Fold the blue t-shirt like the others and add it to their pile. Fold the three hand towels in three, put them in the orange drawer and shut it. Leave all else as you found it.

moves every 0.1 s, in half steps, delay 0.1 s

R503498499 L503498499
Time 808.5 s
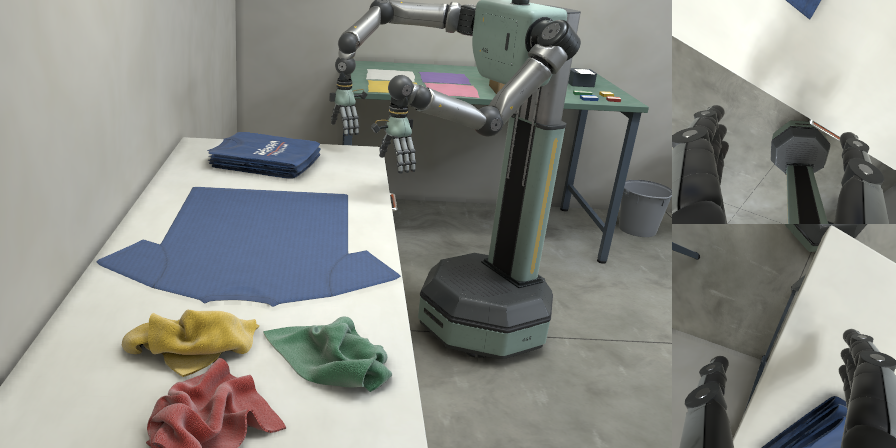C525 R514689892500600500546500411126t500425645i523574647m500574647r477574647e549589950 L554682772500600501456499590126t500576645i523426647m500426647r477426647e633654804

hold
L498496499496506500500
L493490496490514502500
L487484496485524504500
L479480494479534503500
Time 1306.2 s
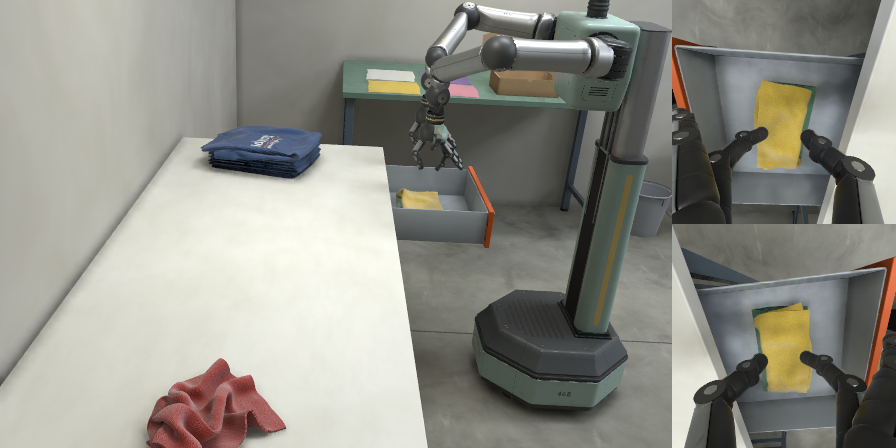C525 R589691846500600500600500496036t500472645i523602629m500526647r477602629e624584900 L586691791500600500400500505036t500528645i523401632m500474647r477397629e617586732

hold
hold
hold
R502498498
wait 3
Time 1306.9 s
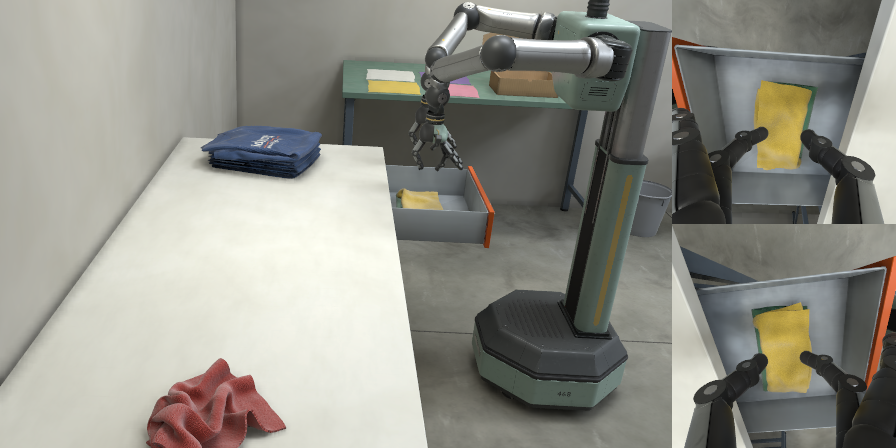C525 R589691846500600500600500496036t500472645i523602629m500526647r477602629e624584900 L586691791500600500400500505036t500528645i523401632m500474647r477397629e617586732

R502494500 L504494500e498490506
R502482500 L504482500e498478506
R502468500e500470496 L502468502e498468502
R504456500e500464500 L502456500e500466500
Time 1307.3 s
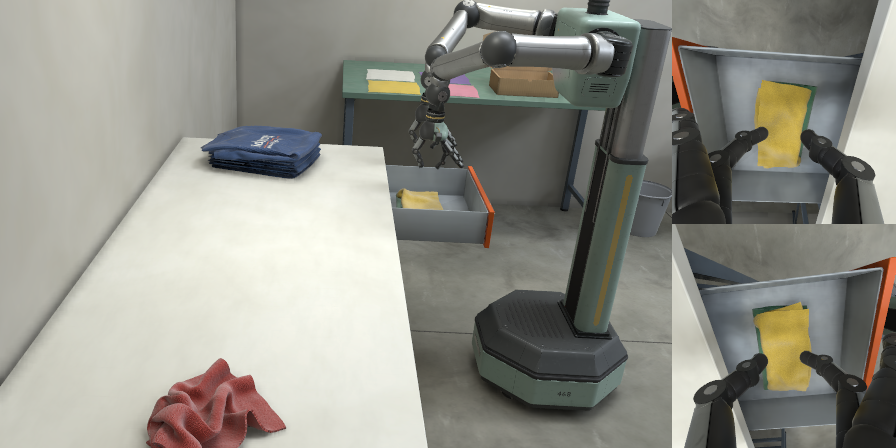C525 R589687846500600500600500496036t500472645i523602629m500526647r477602629e624580900 L586687791500600500400500505036t500528645i523401632m500474647r477397629e617582732

R504446500e500458500 L502446500e500458500
R502444500e500452498 L502444500e498450500
R502452500e498454496 L504452500e500454504
R502458500e498462496 L502460500e498462504
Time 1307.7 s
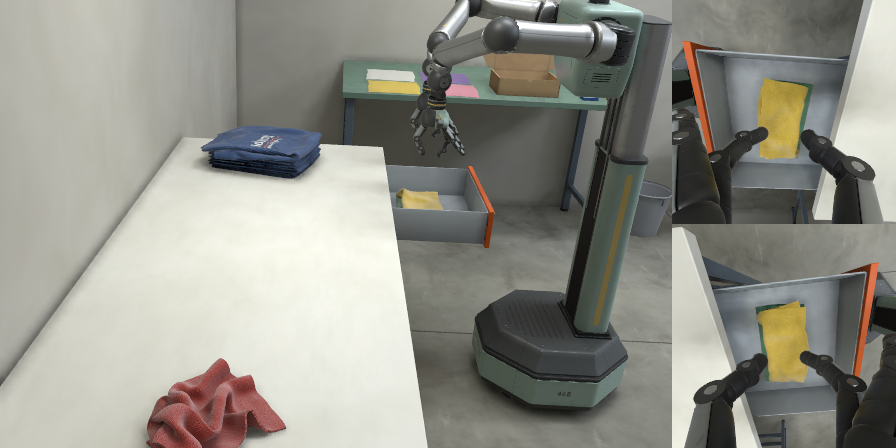C525 R589677846500600500600500496036t500472645i523602629m500526647r477602629e625572901 L586677791500600500400500505036t500528645i523401632m500474647r477397629e617574732

R500458500e498462496 L502458500e498462502
R500456500e498458496 L502456500e500458502
R504462500e498464496 L502460500e500464502
R504470500e498472496 L502470500e498472504
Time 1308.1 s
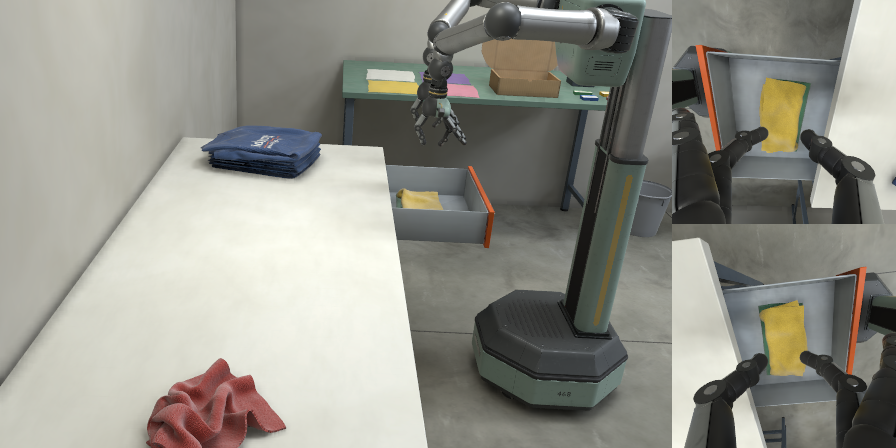C525 R589668846500600500600500496036t500472645i523602629m500526647r477602629e624563900 L586669791500600500400500505036t500528645i523401632m500474647r477397629e617565732

R502484500e496482494 L502484500e498482506
Le498494504
hold
hold
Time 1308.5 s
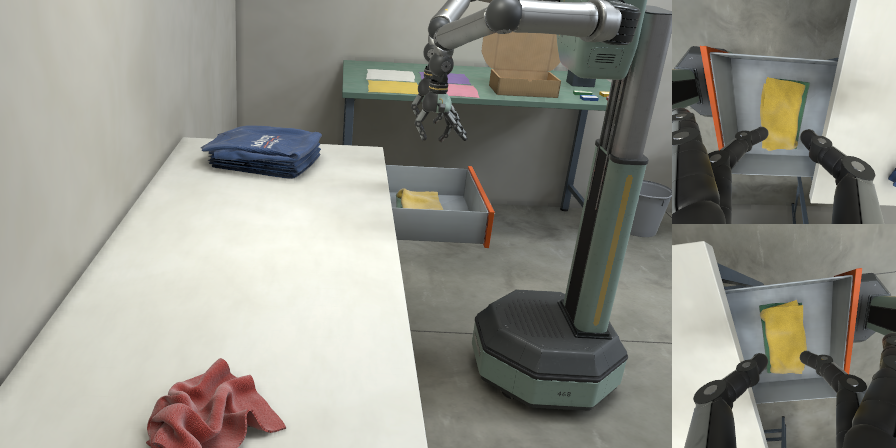C525 R589666846500600500600500496036t500472645i523602629m500526647r477602629e624558900 L586666791500600500400500505036t500528645i523401632m500474647r477397629e617561732

hold
hold
B501501500
B502504501
